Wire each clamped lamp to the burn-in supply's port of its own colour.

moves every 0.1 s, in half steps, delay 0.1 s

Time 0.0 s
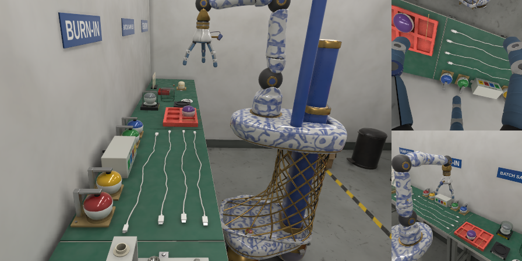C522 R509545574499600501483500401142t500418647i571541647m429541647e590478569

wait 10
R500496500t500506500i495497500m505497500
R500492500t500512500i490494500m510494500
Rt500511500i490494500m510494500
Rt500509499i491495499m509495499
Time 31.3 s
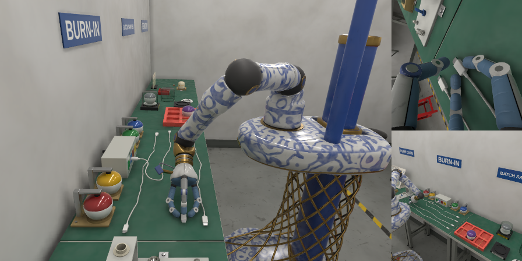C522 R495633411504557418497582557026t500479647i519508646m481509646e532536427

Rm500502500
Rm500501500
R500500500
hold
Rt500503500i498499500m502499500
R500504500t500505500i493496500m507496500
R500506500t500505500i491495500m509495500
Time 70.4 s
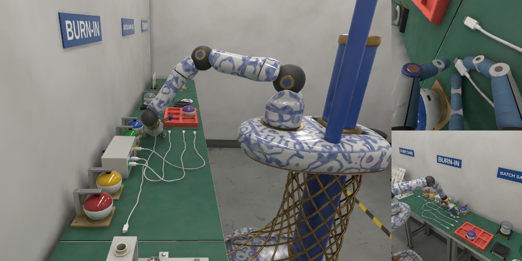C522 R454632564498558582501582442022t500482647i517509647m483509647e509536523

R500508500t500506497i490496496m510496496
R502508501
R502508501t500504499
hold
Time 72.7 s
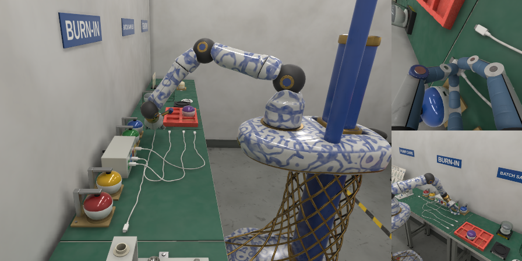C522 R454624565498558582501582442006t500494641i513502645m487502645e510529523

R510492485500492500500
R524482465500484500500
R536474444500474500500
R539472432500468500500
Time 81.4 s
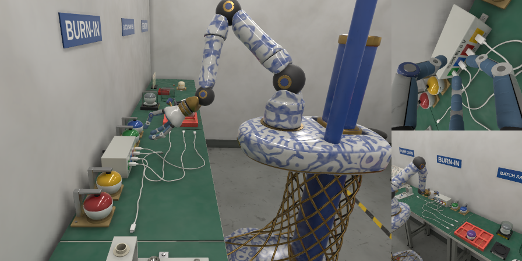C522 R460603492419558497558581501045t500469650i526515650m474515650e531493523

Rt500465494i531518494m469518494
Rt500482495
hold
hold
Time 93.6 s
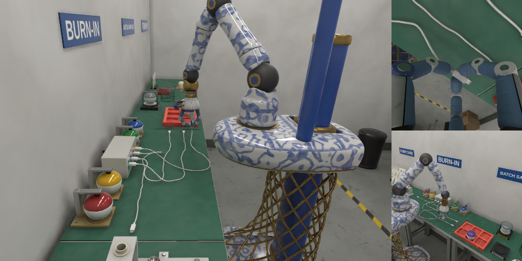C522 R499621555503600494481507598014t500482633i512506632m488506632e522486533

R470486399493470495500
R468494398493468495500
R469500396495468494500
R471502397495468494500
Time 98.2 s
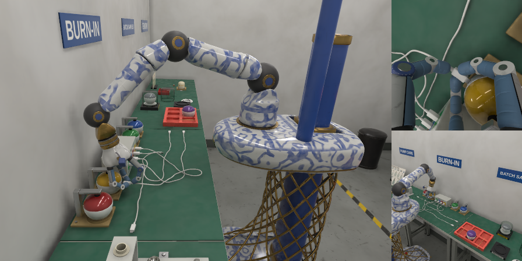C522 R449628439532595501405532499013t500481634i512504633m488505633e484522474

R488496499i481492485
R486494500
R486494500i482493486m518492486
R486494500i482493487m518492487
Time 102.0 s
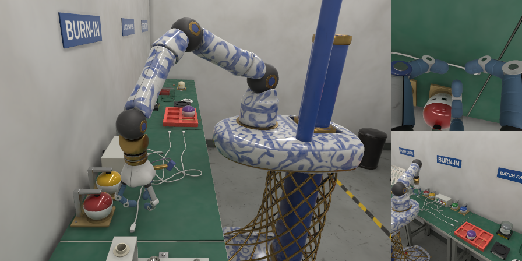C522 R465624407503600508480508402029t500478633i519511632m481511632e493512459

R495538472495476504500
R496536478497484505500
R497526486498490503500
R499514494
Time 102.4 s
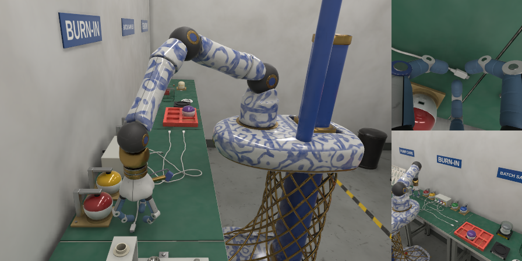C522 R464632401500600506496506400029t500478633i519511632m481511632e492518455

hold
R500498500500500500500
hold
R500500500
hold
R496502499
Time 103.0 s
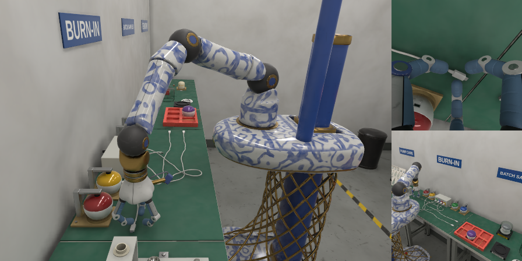C522 R464633401500600506497506400029t500478633i519511632m481511632e492520454

R492504497498498499500
R492506497
R492506497500498500500
R489506498
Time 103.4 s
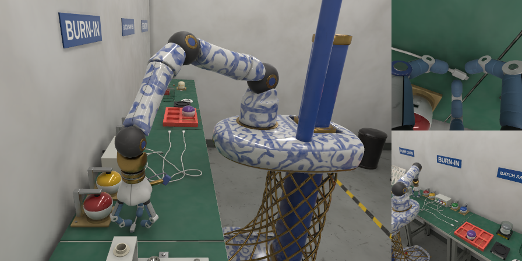C522 R463634400500600505498505400029t500478633i519511632m481511632e492521454

R489506498500498500500
R489506498
R494506498
R497508498
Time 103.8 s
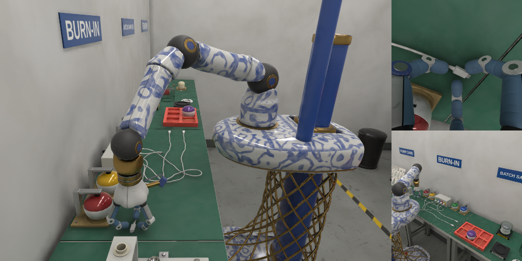C522 R461635400500600505499505400029t500478633i519511632m481511632e491524454

R498510499
R500512500
R502512501
R503512499t500501500
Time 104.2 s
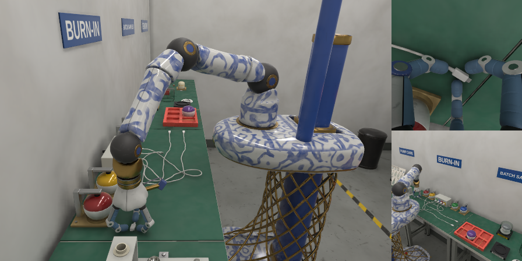C522 R460637399500600505499505400029t500478632i519511632m481511632e491526453

R500498500
hold
Rt500500501
Rt500500501
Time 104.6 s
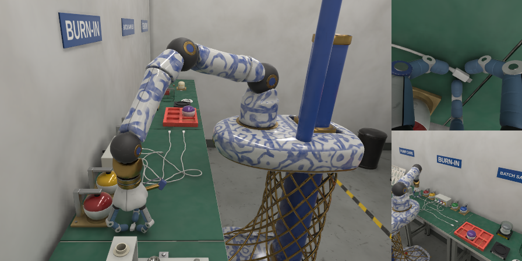C522 R460637399500600505499505400028t500478632i519511632m481511632e491526453

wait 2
R503502499t500504500i496498500m504498500
Ri491495500m509495500
R501504498t500502500i496498500m506497500
Rt500499500i496498500m504497500
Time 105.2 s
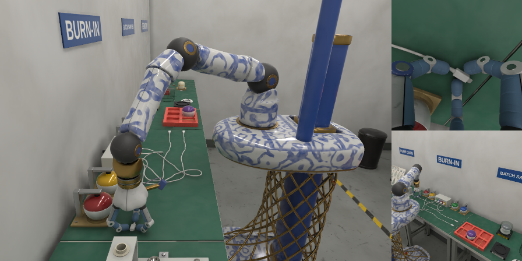C522 R460637400500600505499505400023t500480633i516509633m484510632e491526453

R502506497t500501499i499499499m501499499
Rt500503499i496498498m503498498
Rt500505498i494497496m505497496
hold
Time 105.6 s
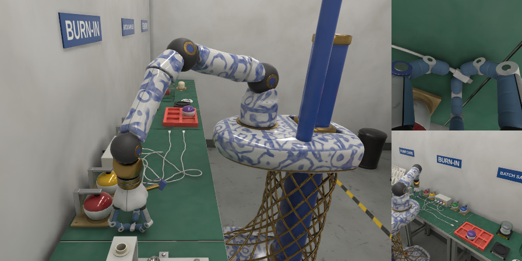C522 R460637400500600506499506400018t500479632i513507632m487507632e491526453

Rt500505499
Rt500505499
hold
Rm505498498
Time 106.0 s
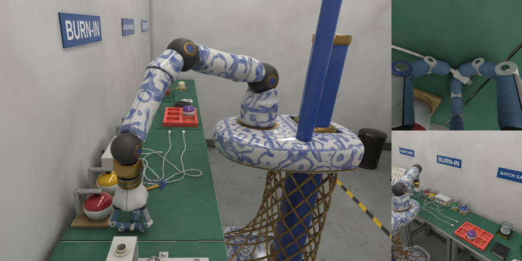C522 R460637400500600506499506400016t500480632i512506631m488506631e491526453

hold
hold
hold
hold
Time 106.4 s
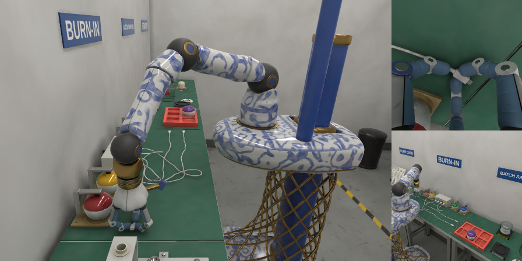C522 R460637400500600506499506400015t500480632i512506631m488506631e491526453

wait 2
R502500497
R502494497
R501486498t500505498i495498497
R500478500i494498497m505498497
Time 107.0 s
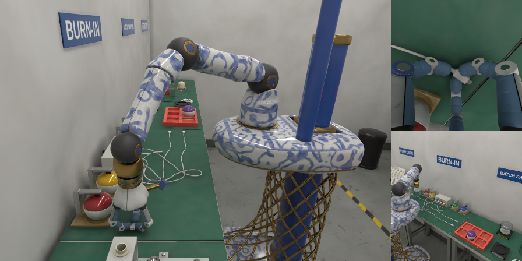C522 R461637399500600505499505400014t500482632i512506631m488506631e491526453

R498470499t500504498
R498466499
R500468500m506498497
R499474502
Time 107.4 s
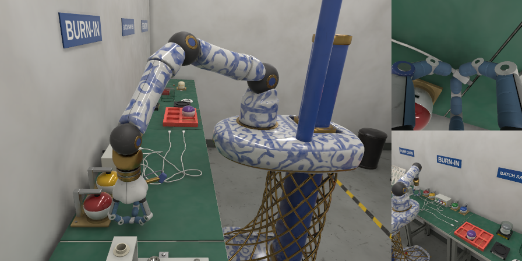C522 R460631399500600505499505400014t500483632i512506631m488506631e492522454

R499486502
hold
R500498500
hold
R502498501
R508488503501506498500
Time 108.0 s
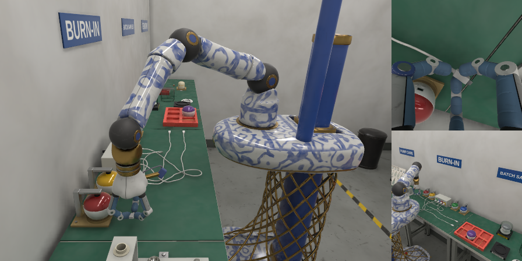C522 R460628399500600505499505400014t500483632i512506631m488506631e492519455

R518474505502516497500
R529462508503526495500
R534458511506534495500
R525464513506536495500
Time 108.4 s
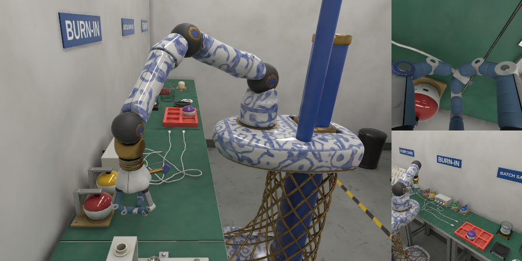C522 R463624400502600506491506401014t500483632i512506631m488506631e494515456

R515476510506536495500
R506490509507538493500
R500500507506538492500
R497502508505538493500
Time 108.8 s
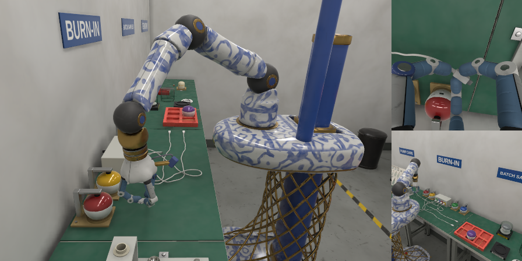C522 R468617403508599509462512408014t500483632i512506631m488506631e496511456

R496502509506536495500
R497502508506536495500
R497502508506536495500
R496502509506538495500
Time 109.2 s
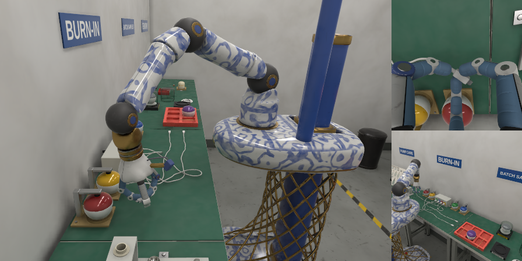C522 R468618404515598510439517423013t500483632i512506631m488506631e495513455

R497502508506538495500
R497502508506538495500
R496502509506536495500
R496502509503536495500
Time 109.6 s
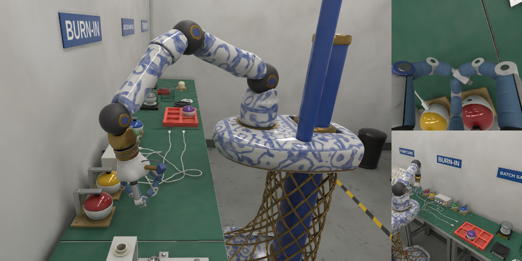C522 R467619406522597509421523444013t500483632i512506631m488506631e494514456

R496502509503538495500e491504513
R496500509506538495500e491506513
R494502508506536495500
R485512507506536495500
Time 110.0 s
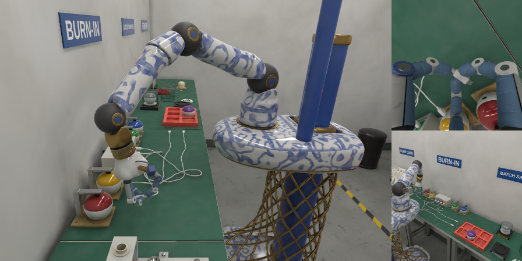C522 R467619408527596505410527465013t500483632i512506631m488506631e492515458

R475522507505536493500
R463532504503530495500
R456538501502520497500
R463534501501512498500
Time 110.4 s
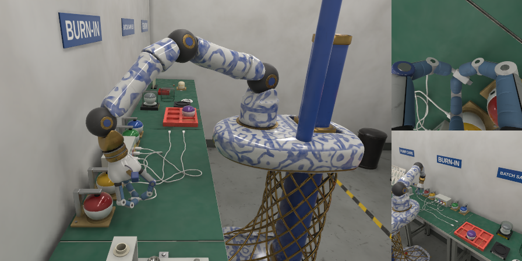C522 R462623409532595501406532493013t500483632i512506631m488506631e490522458

R476522500502508501500
R487510501
hold
hold
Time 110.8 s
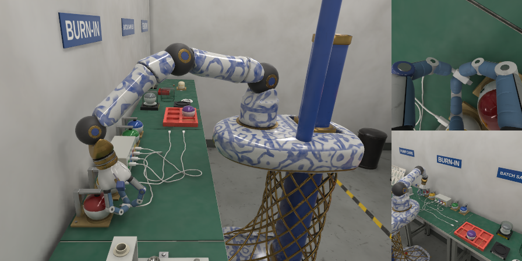C522 R456628409533594500406533500013t500483632i512506631m488506631e488530457

R500498500
hold
hold
R489498498
R481496496500498500500
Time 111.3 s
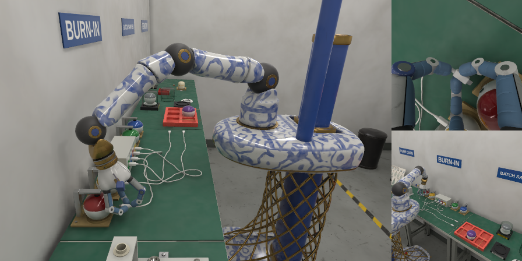C522 R455628409533595500405533500013t500483632i512506631m488506631e488530457

R481494496
R485496497
R490500500
R495504504
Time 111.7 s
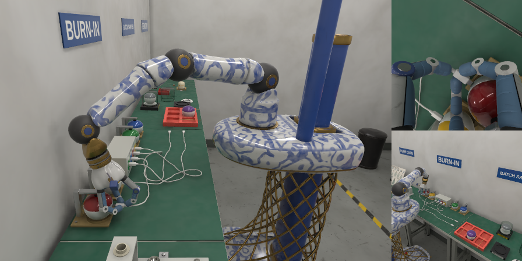C522 R452627408533595500405533499013t500483632i512506631m488506631e488534455

R498504503
R498504503
hold
R496500502
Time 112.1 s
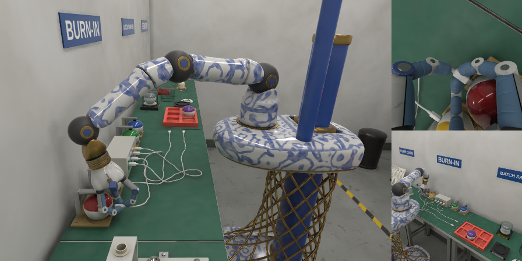C522 R451628409533595500405533499013t500483632i512505631m488506631e487535455

R494498501
R493500500
R496500499
hold
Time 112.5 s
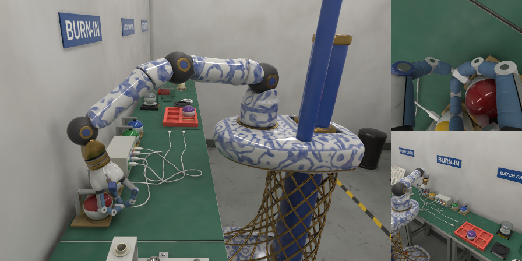C522 R451628409533594500406533499014t500482633i512505631m488505631e487536455

R497498501
hold
Rt500506496i492498496m508497496
R493498500t500511494i486495492m513494492
R490496500t500514491i482492487m517492487
R487496501
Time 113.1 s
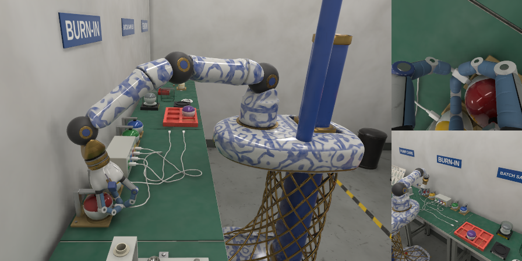C522 R450628409533594500406533499013t500482633i512504632m488505632e487536455

R486496500t500516490i482492486m518492486
R484494501
R484494501
R487494501
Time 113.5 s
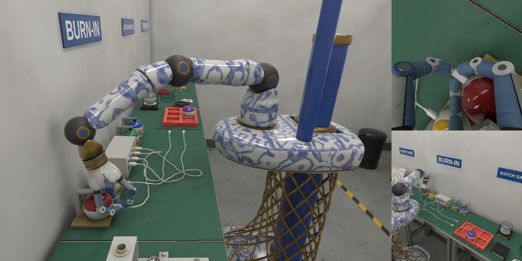C522 R449628409533594501406533499012t500482634i511503632m488504632e487538455

hold
Ri482494487m518494487
Rt500515490i483494488m517494488
Ri484494488m516494488
R493494500t500511492i489497491m511497491
R494494501t500503496i500503497m501503497
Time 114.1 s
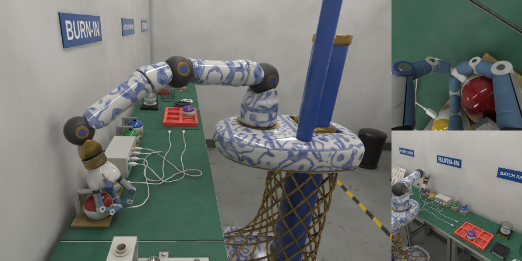C522 R449628409533594501406533498012t500481635i511502633m488503633e487539454

R499496502t500497498i507507499m494507499
R502496501i508508500m493508500
R504496501t500497499i508509501m493508501
R509492501i504504501m496503501
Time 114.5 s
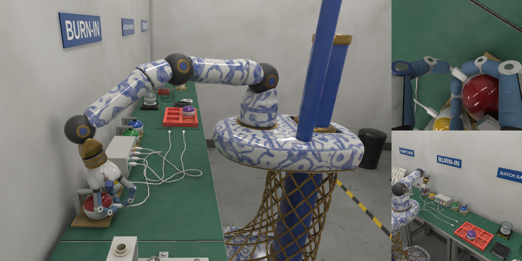C522 R449628409533595500405533499024t500479633i517509632m483509632e487537455

R519480504i501501500m499501500
R527468514500502500500
R534468545502510501500
R535474580503520502500t500501500
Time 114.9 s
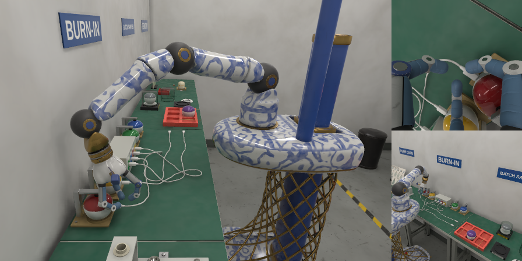C522 R453623411532595500405532500029t500477632i520511633m481511633e488529457

R532482602503524502500
R527490606503524502500
R523494604503524502500
R523496604503524502500
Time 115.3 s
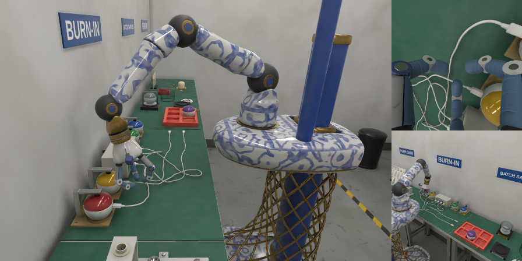C522 R460620432529596497406529517028t500478632i520511633m481511633e490510470

R522496605504526501500e516456562
R521498604506528502500e517462560
R521500604505528503500
R521502604505528503500
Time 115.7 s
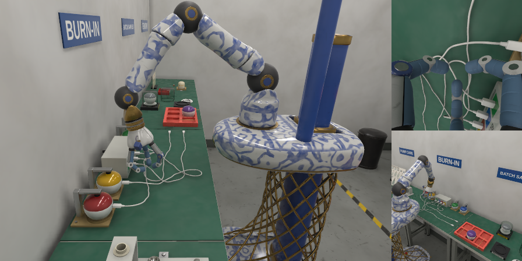C522 R465620454526596493411527536028t500478632i520511633m481511633e494500484

R518502607505530503500
R518504605507532505500
R519504606507532505500
R519504606505532503500
